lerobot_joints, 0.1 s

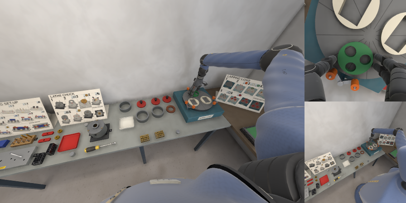R joints 96 52 -122 68 -64 14 -9, 851 -637 128, 1 1 -100, -46 89 0, 108, tips 0 -66 177, 15 64 178, -15 64 178. Torso joints 836. Base. Head -12 46. Camera 137 -26 849, 68 -14 -72, -21 -98 0
{"j1.pos": 95.8, "j2.pos": 51.8, "j3.pos": -122.3, "j4.pos": 67.6, "j5.pos": -64.2, "j6.pos": 13.6, "j7.pos": -9.3, "grip.pos": 71, "thumb_x.pos": 0.0, "thumb_y.pos": -66.0, "thumb_z.pos": 177.0, "index_x.pos": 15.2, "index_y.pos": 64.3, "index_z.pos": 178.1, "middle_x.pos": -15.2, "middle_y.pos": 64.3, "middle_z.pos": 178.4, "t1.pos": 836.3, "forward.pos": 0.0, "left.pos": 0.0, "turn_left.pos": 0.0, "pan.pos": -12.1, "tilt.pos": 46.0}

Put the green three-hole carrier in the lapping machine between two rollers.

{"j1.pos": 96.7, "j2.pos": 52.1, "j3.pos": -122.1, "j4.pos": 68.1, "j5.pos": -65.2, "j6.pos": 13.4, "j7.pos": -9.3, "grip.pos": 76, "thumb_x.pos": 0.0, "thumb_y.pos": -69.9, "thumb_z.pos": 176.9, "index_x.pos": 15.2, "index_y.pos": 68.5, "index_z.pos": 177.9, "middle_x.pos": -15.2, "middle_y.pos": 67.5, "middle_z.pos": 178.3, "t1.pos": 836.4, "forward.pos": 0.0, "left.pos": 0.0, "turn_left.pos": 0.0, "pan.pos": -11.9, "tilt.pos": 46.1}
